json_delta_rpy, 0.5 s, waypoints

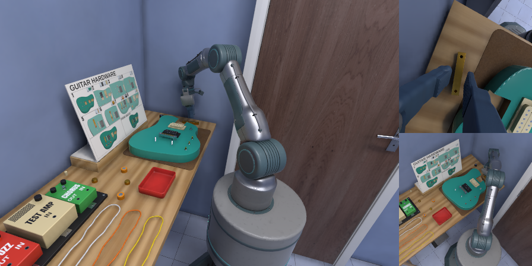R 460 -454 55, -18 2 -98, -22 97 6, 27. Base. Camera 58 655 575, 26 -84 -47, -94 -34 9

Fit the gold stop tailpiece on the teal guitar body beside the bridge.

{"arm": {"position": {"x": -0.7, "y": 0.4, "z": -6.5}, "rotation": {"roll": 2.7, "pitch": 2.8, "yaw": 6.5}}}
